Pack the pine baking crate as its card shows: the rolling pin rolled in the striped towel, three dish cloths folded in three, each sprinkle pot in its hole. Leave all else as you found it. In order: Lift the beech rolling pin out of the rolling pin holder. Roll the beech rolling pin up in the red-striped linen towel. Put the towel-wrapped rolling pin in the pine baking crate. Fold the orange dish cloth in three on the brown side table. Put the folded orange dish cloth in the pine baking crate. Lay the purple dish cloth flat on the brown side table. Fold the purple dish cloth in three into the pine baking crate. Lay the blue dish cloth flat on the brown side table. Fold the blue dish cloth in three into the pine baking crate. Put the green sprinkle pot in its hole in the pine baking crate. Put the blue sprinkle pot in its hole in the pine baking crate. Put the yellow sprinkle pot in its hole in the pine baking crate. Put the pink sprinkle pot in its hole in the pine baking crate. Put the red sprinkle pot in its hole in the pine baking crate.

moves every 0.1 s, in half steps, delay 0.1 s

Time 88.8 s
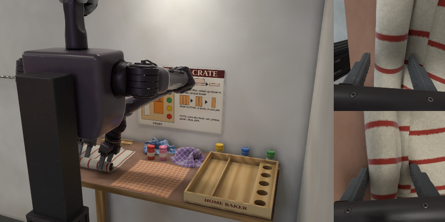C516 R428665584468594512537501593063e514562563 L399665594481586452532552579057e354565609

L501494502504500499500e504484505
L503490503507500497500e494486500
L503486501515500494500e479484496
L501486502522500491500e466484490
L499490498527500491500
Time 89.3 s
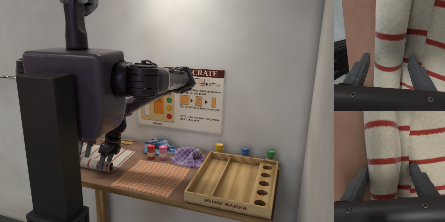C516 R428665584468594512537501593063e514562563 L400663595483589458534546582058e352561608

L501492497530500490500
L500492496530500488500
L500494494530500488500
L499496492530500490500
L499496492530500488500
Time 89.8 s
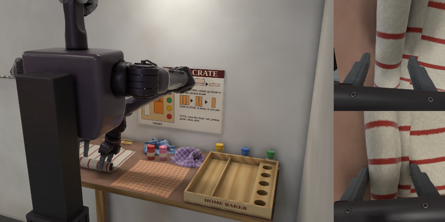C516 R428665584468594512537501593063e514562563 L399661595494598484537518591058e339558603

L500498494530500488500
L500500494530500490500
L500500494530500488500
L500502494530500488500
L499502492530500488500
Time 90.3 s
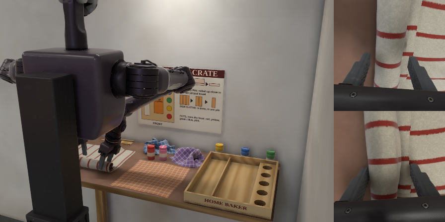C516 R428665584468594512537501593063e514562563 L399661593505599512537487592058e329559596

L501502493528500489500
L504504494526500490500
L503504497524500490500
L501506502520500492500e472508462
L502510506519500493500
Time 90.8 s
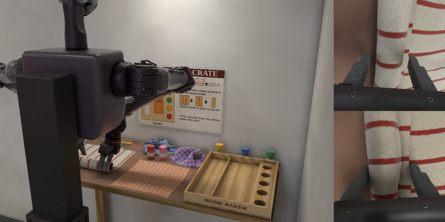C516 R428665584468594512537501593063e514562563 L399662592515592537534460585058e319561586

L502512506517500493500e500520494
L503510507514502497500e504522499
L503506503
hold
hold
